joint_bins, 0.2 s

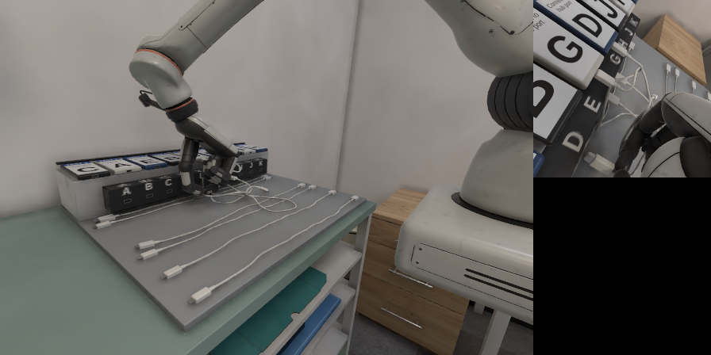R joints -27 42 85 -47 87 109, 607 197 40, -3 17 -98, -13 -98 -17, 0, tips 24 57 155, 28 73 157, 9 63 90, -14 60 80, -31 59 73. Torso joints 507. Base. Camera 122 546 254, 62 -74 -27, -76 -65 5

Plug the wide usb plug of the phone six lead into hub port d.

128 128 128 128 128 128 0 128 128 128 128 128 128 128 129 127 128 128 128 128 128 128 128 128 128 128
